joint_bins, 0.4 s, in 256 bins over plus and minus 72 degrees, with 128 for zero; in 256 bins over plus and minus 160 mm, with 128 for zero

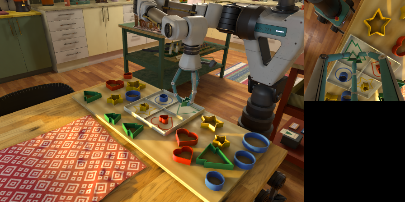R joints 113 52 -103 131 -86 83 -109, 371 -135 60, 0 0 -100, 99 12 0, 30, tips 0 -21 199, 18 11 199, -18 11 199. Torso joints 217. Base. Camera 946 400 503, -52 -70 -50, -80 59 1

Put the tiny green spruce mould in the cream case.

125 127 124 128 122 124 129 21 128 128 128 129 127 128 128 128 128 128 128 128 128
